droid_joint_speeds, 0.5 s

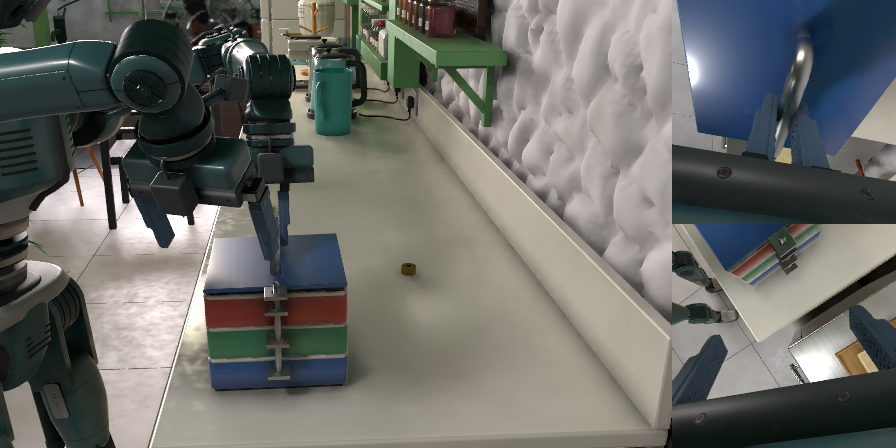R joints 117 44 -111 60 -48 91 107, 557 -293 263, 2 43 -90, 100 -2 1, 109. L joints 105 1 -98 61 -72 79 -9, 536 -75 184, 9 -18 -98, 93 36 2, 13. Torso joints 507. Base. Camera 877 -932 534, -27 90 -34, 96 28 0

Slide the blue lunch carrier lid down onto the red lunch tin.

[0.01, 0.01, 0.00, 0.01, 0.00, 0.00, 0.01, 0.01, 0.02, 0.02, 0.01, 0.02, 0.01, 0.02, 0.00, 1.00, 0.000, 0.000, 0.000, 0.000]
